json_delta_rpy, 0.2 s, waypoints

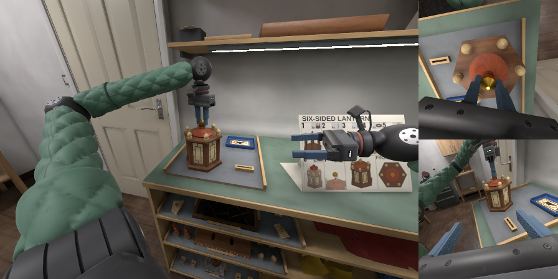R 583 148 217, -30 92 -26, 95 31 0, 110. L 522 512 221, 0 0 -100, -16 99 0, 29. Base. Camera 124 69 419, 64 64 -43, 71 -71 0

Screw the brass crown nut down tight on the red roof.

{"right": {"position": {"x": -0.1, "y": 0.7, "z": -0.1}, "rotation": {"roll": -0.2, "pitch": -0.1, "yaw": 0.0}}, "left": {"position": {"x": 0.6, "y": -0.9, "z": -1.9}, "rotation": {"roll": -0.1, "pitch": 0.0, "yaw": -26.5}, "grip": 0.00}, "base": {"forward": 0.2, "left": 0.2, "turn_left": 0.0}}
